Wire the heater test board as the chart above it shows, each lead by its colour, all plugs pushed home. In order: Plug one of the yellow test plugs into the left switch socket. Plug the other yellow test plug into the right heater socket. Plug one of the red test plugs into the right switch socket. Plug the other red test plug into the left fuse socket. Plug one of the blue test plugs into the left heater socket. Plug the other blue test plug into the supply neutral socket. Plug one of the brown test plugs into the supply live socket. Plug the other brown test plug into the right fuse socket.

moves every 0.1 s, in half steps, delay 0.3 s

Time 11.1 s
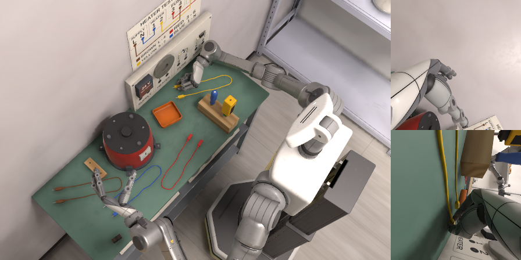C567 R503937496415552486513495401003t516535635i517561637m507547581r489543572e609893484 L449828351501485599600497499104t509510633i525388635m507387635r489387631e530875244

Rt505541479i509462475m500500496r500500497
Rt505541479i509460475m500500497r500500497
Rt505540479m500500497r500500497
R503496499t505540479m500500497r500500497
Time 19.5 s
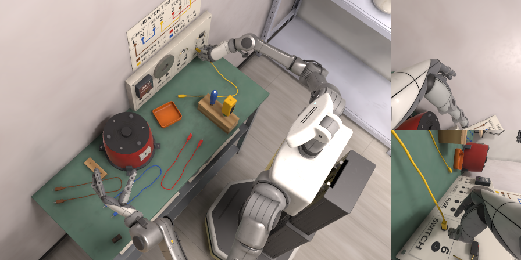C567 R531914532437552558434503425019t515526634i516576635m507547579r489544571e654893487 L449828351501485599600497499104t509510633i525388635m507387635r489387631e530875244

R474490454493480500500e485482521
R471486437487472502500e480476525
R468484422483466501500e476472527
R471480414478462501500e473464533
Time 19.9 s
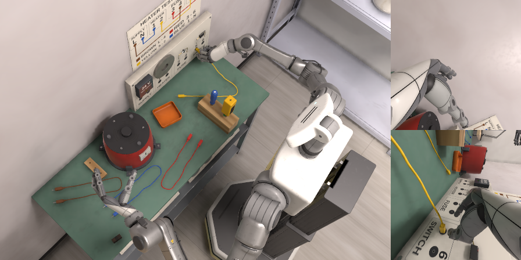C567 R528913527434553553438501421019t515526634i516576635m507546580r489544571e652891490 L449828351501485599600497499104t509510633i525388635m507387635r489387631e530875244

R477478411476458501500e471458536
R485474413474458500500e470452538
R494474421469460500500e468448537
R502472436467464501500e471446536
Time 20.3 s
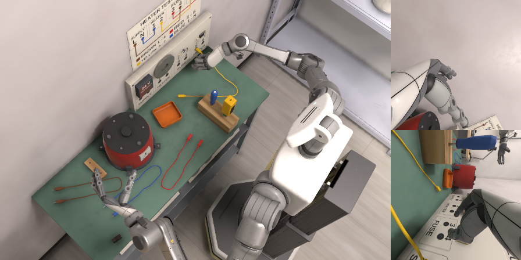C567 R521910509423558526460489409019t515526634i516576635m507546580r489544571e648883497 L449828351501485599600497499104t509510633i525388635m507387635r489387631e530875244

R509472454467470501500e475444534
R514472473467476501500e477442530
R514470492467484501500e481442526
R514472508468492502500e485444524
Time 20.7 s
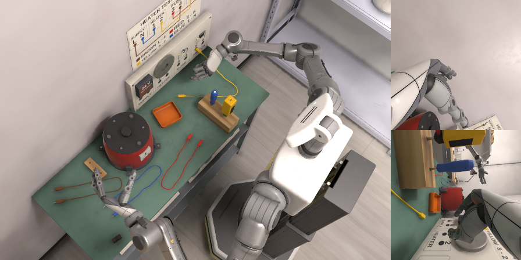C567 R520904492421560491487468406019t515526634i516576635m507546580r489544571e643871504 L449828351501485599600497499104t509510633i525388635m507387635r489387631e530875244

R514474523472500504500e490448520
R513478532477504502500e496456514
R512482533480508502500e494460513
R511484532485510502500e495466511
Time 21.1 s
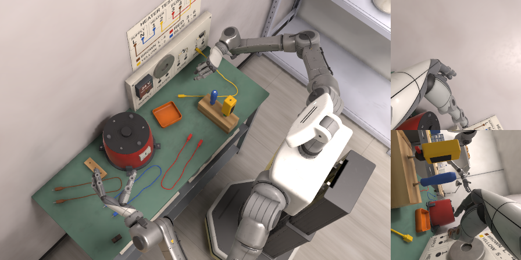C567 R523898491422555469496446416019t515526634i516576635m507546580r489544571e640859510 L449828351501485599600497499104t509510633i525388635m507387635r489387631e530875244

R508486529489508503500e499476506
R507492519494506501500e498488503
R504496509e500498500
Re497500501
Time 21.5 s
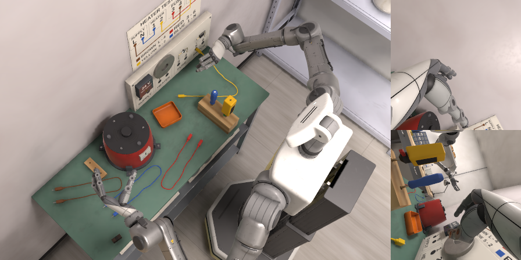C567 R525894499419548466492434425019t515526634i516576635m507546580r489544571e640851512 L449828351501485599600497499104t509510633i525388635m507387635r489387631e530875244

hold
hold
hold
R499508490506504501500
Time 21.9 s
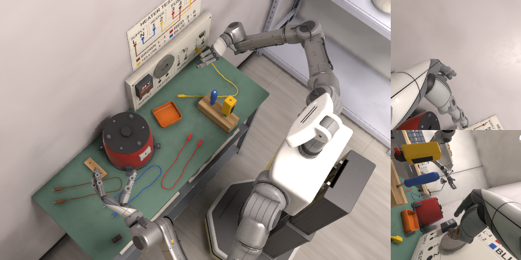C567 R525894500419548467491434426019t515526634i516576635m507546580r489544571e640850512 L449828351501485599600497499104t509510633i525388635m507387635r489387631e530875244

R493518481515508502500
R486526473525510501500
R481532470533510499500
R479538469538506500500
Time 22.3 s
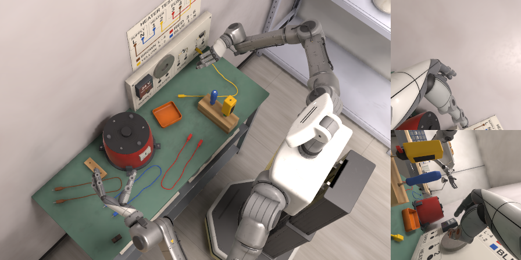C567 R523897498417549474489440421019t515526634i516576635m507546580r489544571e641851512 L449828351501485599600497499104t509510633i525388635m507387635r489387631e530875244

R478540467538500500500
R478542467538494500500
R478542470536490499500
R477544472533486499500
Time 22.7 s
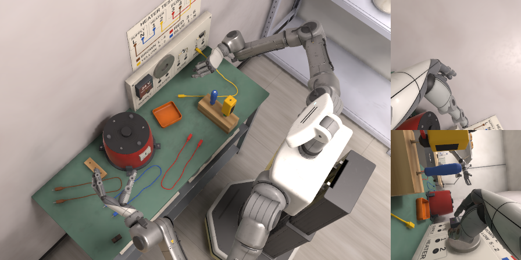C567 R519904492416554489486460409019t515526634i516576635m507546580r489544571e641852512 L449828351501485599600497499104t509510633i525388635m507387635r489387631e530875244

R477546472531480500500
R478546475524478499500
R481540481518480497500
R487534487514486497500
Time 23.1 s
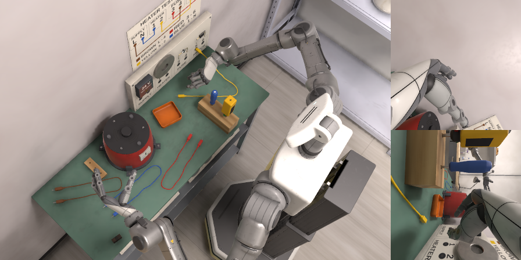C567 R514915486417555494497485401019t515526634i516576635m507546580r489544571e632854511 L449828351501485599600497499104t509510633i525388635m507387635r489387631e530875244

R493526493507492497500
R498514496501496498500e480498497
Re488496500
hold
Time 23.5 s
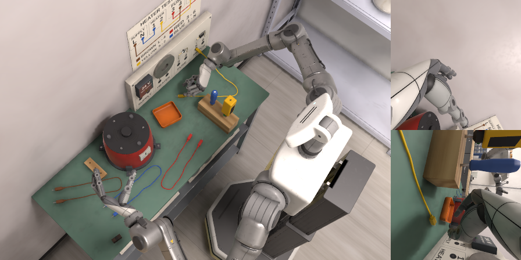C567 R510923483419557491508495400019t515526634i516576635m507546580r489544571e624855510 L449828351501485599600497499104t509510633i525388635m507387635r489387631e530875244

R503498499
R503500499i500499500
R498516499502504501500t500503500i500496500
R492532498502508501500
R490540496500508500500t500503501i500496500
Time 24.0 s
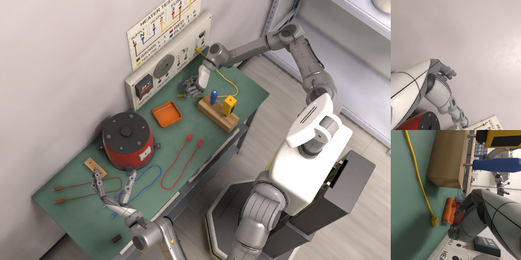C567 R510924483419558490508494400019t515526634i516576635m507546580r489544571e623855510 L449828351501485599600497499104t509510633i525388635m507387635r489387631e530875244

R494540499501508498500t500503501i500496500
R497534498t500503500i500496500
R500528500502504501500t501505500i500496500
R500518500t501505500i500495500
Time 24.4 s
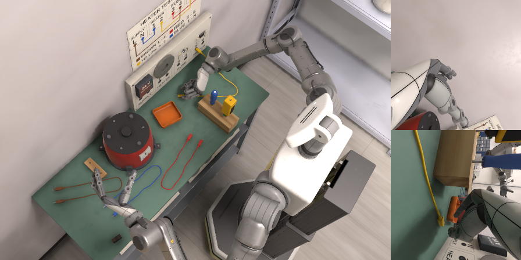C567 R508931483419558494504495400014t515529634i516572635m507546580r489544571e621861508 L449828351501485599600497499104t509510633i525388635m507387635r489387631e530875244

R503508499i500495500
Rt501504500i501495500
Rt501504500i501495500
Rt501505500i501495500
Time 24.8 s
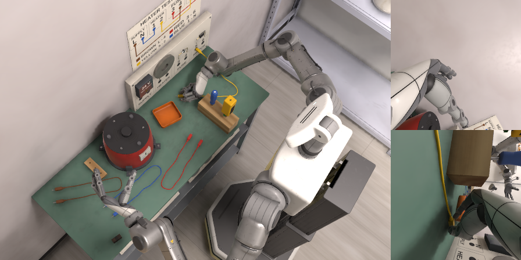C567 R507936483418558497501496400007t516534634i517567635m507547580r489544571e621864507 L449828351501485599600497499104t509510633i525388635m507387635r489387631e530875244

Rt500501500i500498500
Rt501515495i502485494m500500498r500500499
Rt503530486i505470485m500500497r500500497
Rt505541477i508461476m500500496
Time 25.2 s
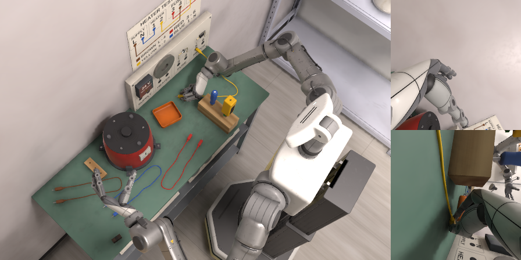C567 R507937483418558497501496400002t516537635i517563636m507547580r489544571e621864507 L449828351501485599600497499104t509510633i525388635m507387635r489387631e530875244

Rt505540478i508463477m500500496r500500497
R500496500t505540479i508461476m500500497r500500497
R495478504498504499500t505539479m500500497r500500497
R489460510498512499500t505539479m500500497r500500497
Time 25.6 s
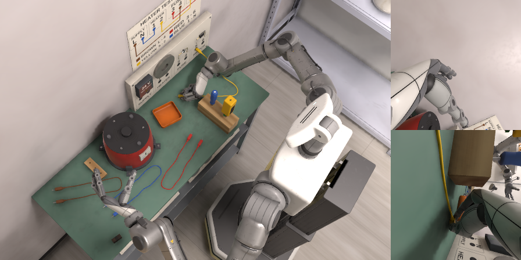C567 R507937483418558497501496400000t517539633i518561635m507547576r489544568e621864507 L449828351501485599600497499104t509510633i525388635m507387635r489387631e530875244

R480456518498522499500t505539479m500500497r500501497
R471462524497530501500t505539479m500500497r500501497
R470472526497534501500t505539479m500500497r500501497
R474476524497534501500t505539479m500500497r500501498
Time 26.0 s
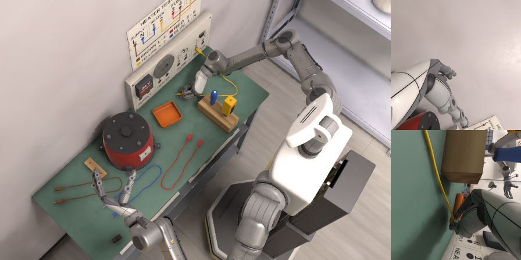C567 R505931485419559501495495400000t517539634i517561635m507547573r489544565e622861508 L449828351501485599600497499104t509510633i525388635m507387635r489387631e530875244

R483476516499534502500t505539479m500501497r500501498
R496474507502536501500t505539479r500501499
R506472499502536501500t505539479m500501499r500501499
R512472491503534502500t505539479
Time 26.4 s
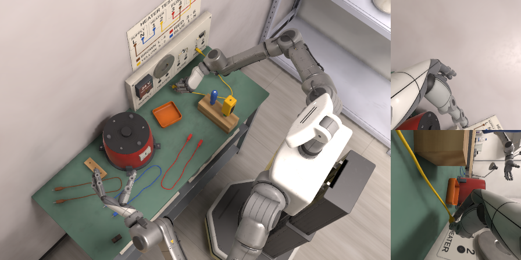C567 R499925491422559520471493405000t517539634i517561635m507547569r489545561e624863508 L449828351501485599600497499104t509510633i525388635m507387635r489387631e530875244

R511478490503532502500t505539479
R506484494502530501500t505539479
R496494502503526499500t505539479
R488500509503522499500t505539479
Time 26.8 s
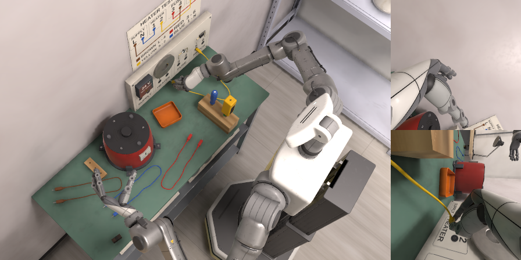C567 R500920491429558540447494415000t517539634i517561635m507548568r489546560e630867507 L449828351501485599600497499104t509510633i525388635m507387635r489387631e530875244

R486502510500512500500t505539479
R488502509500506500500t505539479
R493500507t504539479
R501500503t504539479
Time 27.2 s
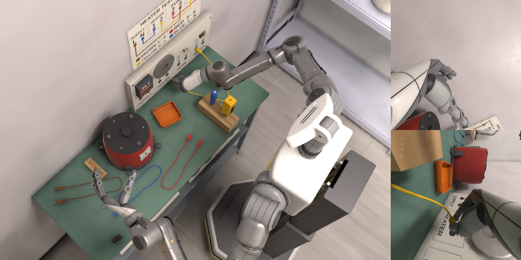C567 R498919493438559553432495426000t517539634i517561635m507548568r489546560e627871505 L449828351501485599600497499104t509510633i525388635m507387635r489387631e530875244

Rt504539479
Rt504539479
R502498501500498500500t504539479
R499498502494496494500t504539479
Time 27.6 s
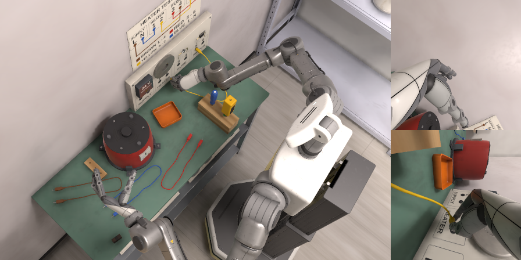C567 R497920494439558554431496427000t517539634i517561635m507548568r489546560e626871504 L449828351501485599600497499104t509510633i525388635m507387635r489387631e530875244

R498498503488494488500t504539479
R496496507490496489500t504539479
R496496507496498495500t504539480
R496498507t504539480
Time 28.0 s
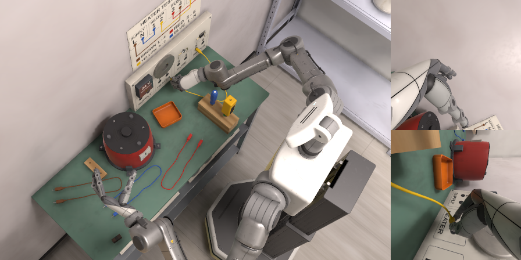C567 R497920494440562551433495426000t517539634i517561635m507548568r489546560e624866507 L449828351501485599600497499104t509510633i525388635m507387635r489387631e530875244

R496498507t504539480
R496498507t504539479
R496498507t504539479
R496498507t504539479
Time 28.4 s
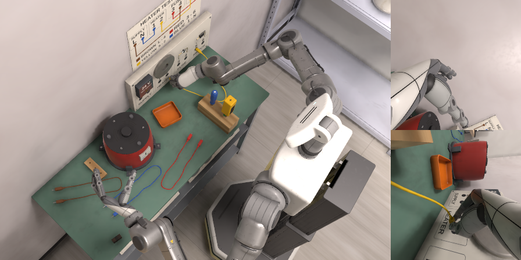C567 R495920495441565548434496425000t517539634i517561635m507548568r489546560e622862508 L449828351501485599600497499104t509510633i525388635m507387635r489387631e530875244

R494498506t504539480
R493500507t504539480
R493500507t504539480
R493500507t504539480
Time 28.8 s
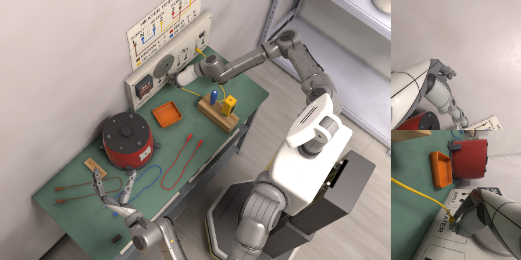C567 R494920497441565548434496425000t517539634i517561635m507548568r489546560e621862508 L449828351501485599600497499104t509510633i525388635m507387635r489387631e530875244

Rt504539480
R502500501t504539480
R500500500t504539480
Rt504539480
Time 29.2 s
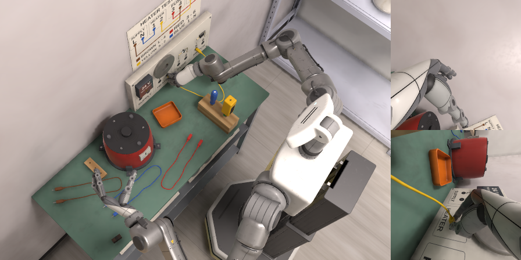C567 R493920497441565548434496425000t517539634i517561635m507548568r489546560e620862508 L449828351501485599600497499104t509510633i525388635m507387635r489387631e530875244

Rt504539480
Rt504539480
Rt504539480
R498500499501500498500t504539480
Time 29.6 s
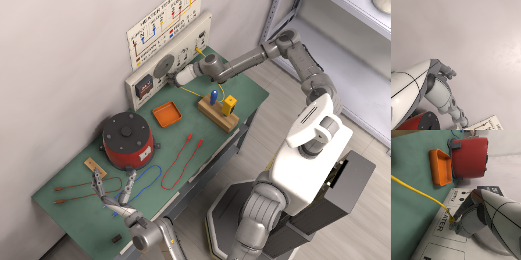C567 R493920497441565548434496425000t517539634i517561635m507548568r489546560e620862508 L449828351501485599600497499104t509510633i525388635m507387635r489387631e530875244

R497500498511500490500t504539480
R495502497522500480500t504539480
R493502496526498476500t504539480
R495502497525498475500t504539480
R494502501515500483500t504539480
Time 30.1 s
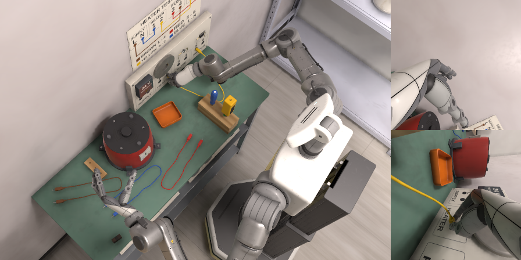C567 R493920497445565552434503425000t517539634i517561635m507548568r489546560e615856509 L450828351501485599600497499104t509510633i525388635m507387635r489387631e530875244

R492502505t504539480
R491502511501500498500t503539480
R486502515t503539480
R482504517t505540479
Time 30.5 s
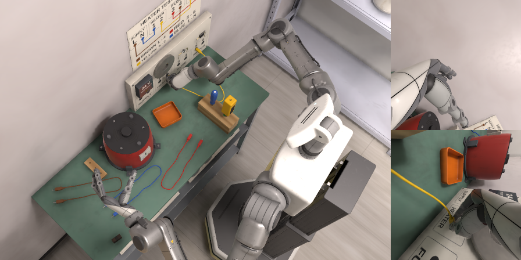C567 R493920497453564561435523427000t517539634i517561635m507548568r489546560e607846509 L449828351501485599600497499104t509510633i525388635m507387635r489387631e530875244

R481504519t505540479
R486504515t505540479i508462477
Rt505540478
Rt505541478
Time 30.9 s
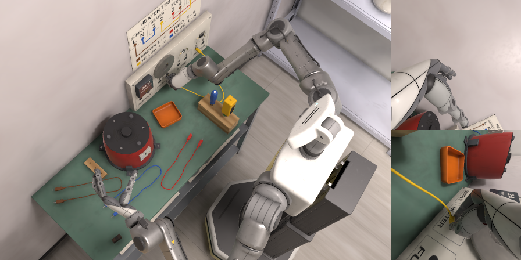C567 R491920498454564561436523427000t517539634i517560635m507548568r489546560e605846509 L450828351501485599600497499104t509510633i525388635m507387635r489387631e530875245

Rt505541478
Rt506540479
Rt504532486i506470485
R497502505t501511496i502489496
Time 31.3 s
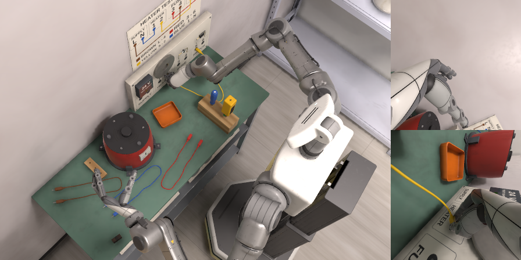C567 R491920499454564561436523427000t517538634i518560635m507548568r489546560e605846509 L449828351501485599600497499104t509510633i525388635m507387635r489387631e530875244

R499500502t500499500i500501500
R500500500
R503498499i500501500
R507490493t500501500i500501500
R511482486t500499500i500503500
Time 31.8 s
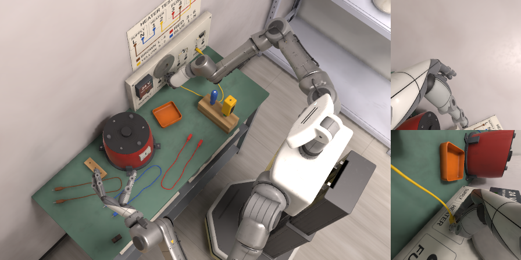C567 R491920499453564561436523427003t516535634i518561635m507548568r489546560e605846509 L449828351501485599600497499104t509510633i525388635m507387635r489387631e530875244

R516476482t499495499i499508500m500500502r500499503
R516474482t499491499i499511500m500497505r500499506
R513480487t499492500i499510501m500499507r500499506
R508488491m500500504r500499506
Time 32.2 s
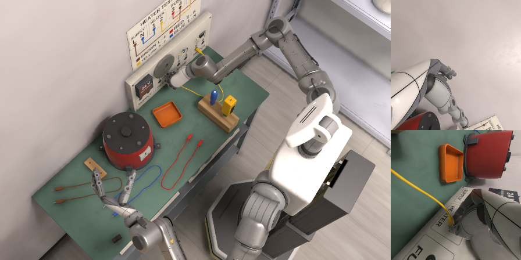C567 R492918497453564561436523427005t516534634i518563635m507548568r489546560e607844510 L449828351501485599600497499104t509510633i525388635m507387635r489387631e530875244

Ri499503500m499501507r500499505
Rm499500502r500499504
Rm500500502r500499503
Rm500500502
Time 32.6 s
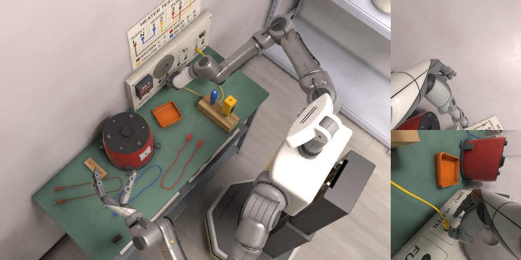C567 R494914494453564561436523427019t515526634i517574636m507547574r489545567e608842510 L449828351501485599600497499104t509510633i525388635m507387635r489387631e530875244

hold
hold
Rm500500502
R504498500
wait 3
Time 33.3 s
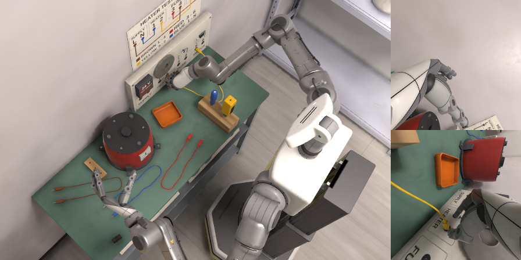C567 R494914494453564561436523427019t514526634i516576635m507546580r489543571e608842510 L449828351501485599600497499104t509510633i525388635m507387635r489387631e530875244

R504492500499496494500
R504484498495492485500
R500482493491494476500
R497484489491498469500
R494484482492506467500e412390464
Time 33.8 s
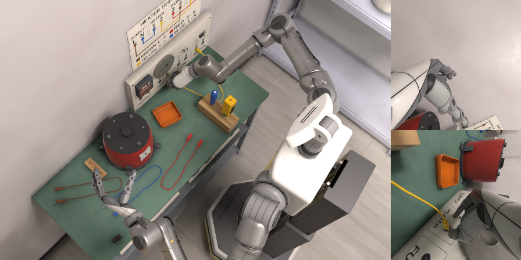C567 R494913494455567559439525425019t514526634i516576635m507546580r489543571e606836511 L449828351501485599600497499104t509510633i525388635m507387635r489387631e530875244

R494484475495516466500e409402453
R497486470498522468500
R500488462502526471500
R501490456502528473500
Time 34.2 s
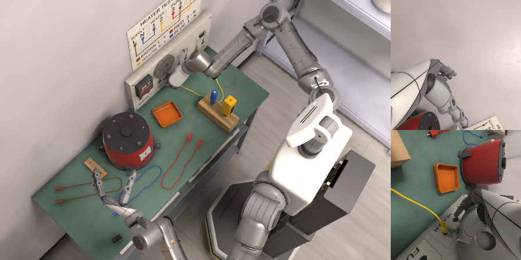C567 R493911489477579557442536427019t514526634i516576635m507546580r489543571e590815505 L449828351501485599600497499104t509510633i525388635m507387635r489387631e530875244

R502494452505530477500
R503496450508532479500
R504496448510532483500
R505496447513534487500e440492444
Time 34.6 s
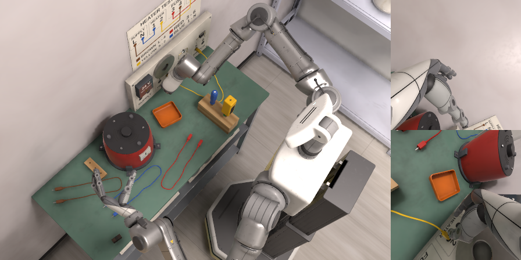C567 R494909482501580560437547438019t514526634i516576635m507546580r489543571e576807495 L449828351501485599600497499104t509510633i525388635m507387635r489387631e530875244

R508498446514534490500e441492440
R511500444514534492500e448500444
R512502442515532495500e449506442
R512504442517532499500e453508443
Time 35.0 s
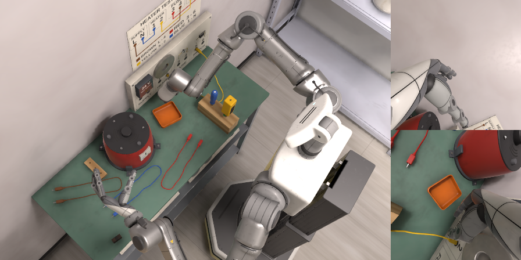C567 R496909471525573563430559460019t514526634i516576635m507546580r489543571e564805483 L449828351501485599600497499104t509510633i525388635m507387635r489387631e530875244

R514504443517532503500e458510446
R516506444517532506500
R517508445518530509500
R517508445518528513500
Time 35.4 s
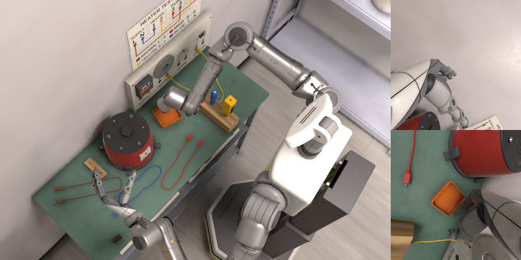C567 R499910458541565563423563486019t514526634i516576635m507546580r489543571e554806472 L449828351501485599600497499104t509510633i525388635m507387635r489387631e530875244

R519510446518526516500
R522512450518526520500
R522512453517524522500
R523512455516520524500e477514450
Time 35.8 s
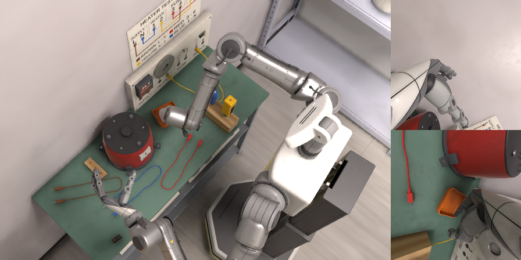C567 R503912446549561562417555511019t514526634i516576635m507546580r489543571e547808461 L449828351501485599600497499104t509510633i525388635m507387635r489387631e530875244

R523516458516518527500e478518451
R523516463515516528500e481522455
R525518464514514530500e482524456
R523518467513512532500e484526457
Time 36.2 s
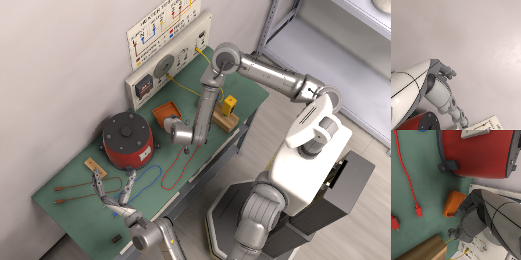C567 R507915436548563561412536531019t514526634i516576635m507546580r489543571e543811451 L449828351501485599600497499104t509510633i525388635m507387635r489387631e530875245

R524520473512510531500e486530461
R521520478510506530500e489528465
R518518483509504527500e491528469
R514516490507502519500e495532485
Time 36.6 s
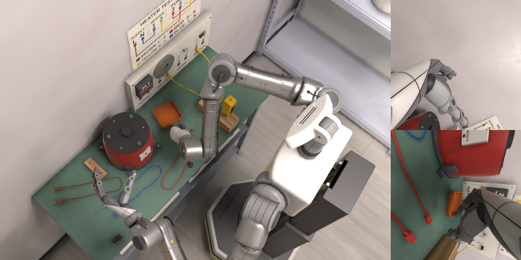C567 R511919429539567563410512542019t514526634i516576635m507546580r489543571e540816443 L449828351501485599600497499104t509510633i525388635m507387635r489387631e530875245

R511514493504500512500e497530501
R508508498e499520502
hold
hold
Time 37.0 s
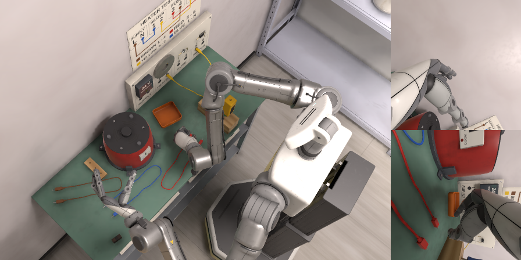C567 R513923426529569566410496544019t514526634i516576635m507546580r489543571e539822439 L449828351501485599600497499104t509510633i525388635m507387635r489387631e530875245

hold
R504516505t500503500i500497500
R507532511t501505500i500496500e503540511
R507540511i500496500e509556527
R507540511t501504500i500496500e509554520
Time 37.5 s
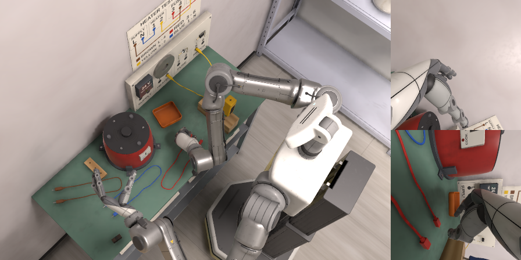C567 R514924426529569566410495544019t514526634i516576635m507546580r489543571e539824439 L449828351501485599600497499104t509510633i525388635m507387635r489387631e530875245

R506536509t501503500i500496500e506540509
R505528503t500503500i500496500e506536509
R503516499t500503500i500495500e507528511
R503508499t500503500i500495500e507524511
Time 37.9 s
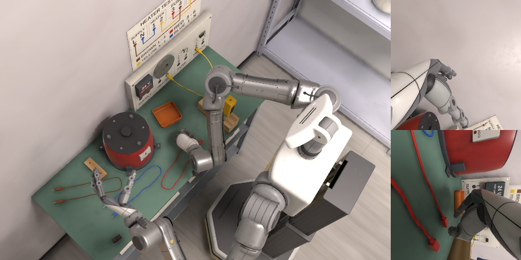C567 R515933429529569566410495544012t515531634i516571635m507547580r489543571e540835443 L449828351501485599600497499104t509510633i525388635m507387635r489387631e530875245

R503504502t500504500i500495500
Rt501504500i501495500
Ri501495500
Rt501505500i501495500
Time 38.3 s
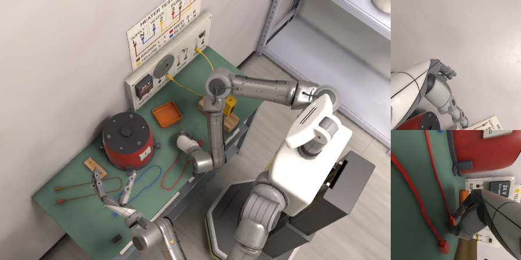C567 R515936429529569566410495544005t516534634i517566635m507547581r489543571e541840445 L449828351501485599600497499104t509510633i525388635m507387635r489387631e530875245

Rt501508498i501493498m500500499
Rt503524491i504478490m500500497r500500497
Rt505538482i507465480m500500496
Rt506541478i507462476r500500497
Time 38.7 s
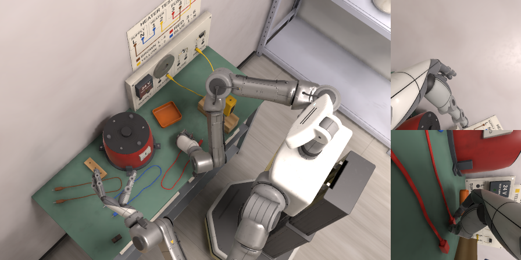C567 R515936429529569566410495544003t516535635i517562636m507547581r489543571e541840445 L449828351501485599600497499104t509510633i525388635m507387635r489387631e530875245

Rt505541478i505461476m500500497r500500497
R503500499t506541478m500500497r500500497
Rt506541478m500500497r500500497
R503486499t506540478m500500497r500500497
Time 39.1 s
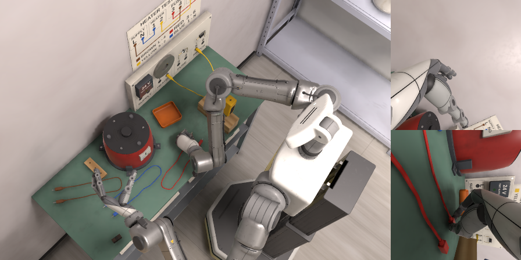C567 R515936429529569567410495544000t516538634i518560635m507547577r489543568e541840445 L449828351501485599600497499104t509510633i525388635m507387635r489387631e530875245

R502462501500498500500t506540479m500500497r500501497
R497432498t504534484i506467482m500500497r500501497
R490408494498496499500t503526489i505474487m500500497r500501497e497428512
R484396492498494499500t503529487i505471485m500500497e498414511
